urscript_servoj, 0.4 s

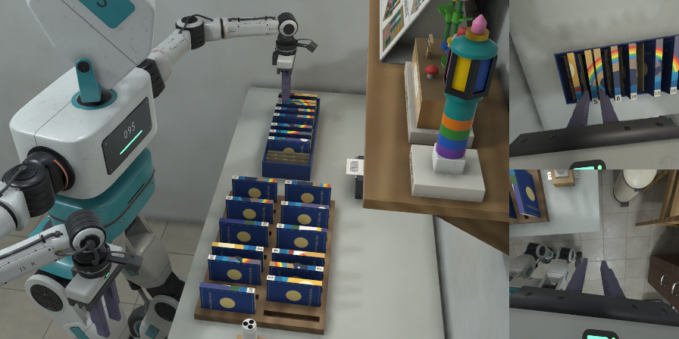R joints 88 93 -75 139 100 -99 47, 269 -350 181, 0 0 -100, 0 -100 0, 32. L joints 107 97 -106 68 88 -89 -17, 291 712 112, 1 0 -100, 21 -98 0, 23. Torso joints 321. Base. Camera 841 -971 1191, -29 73 -62, 93 36 -1
servoj([1.5397, 1.6257, -1.3026, 2.4275, 1.7522, -1.7241, 0.8171]) # right
rq_move(191) # right
servoj([1.8595, 1.6885, -1.8560, 1.1835, 1.5442, -1.5531, -0.2882]) # left
rq_move(209) # left
set_torso([0.321])
set_base([0.000, 0.000, 0.0000])

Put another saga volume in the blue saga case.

servoj([1.5396, 1.6271, -1.3026, 2.4277, 1.7522, -1.7237, 0.8158]) # right
servoj([1.8680, 1.6978, -1.8278, 1.2177, 1.5276, -1.5867, -0.2903]) # left
set_base([0.000, 0.000, -0.0001])
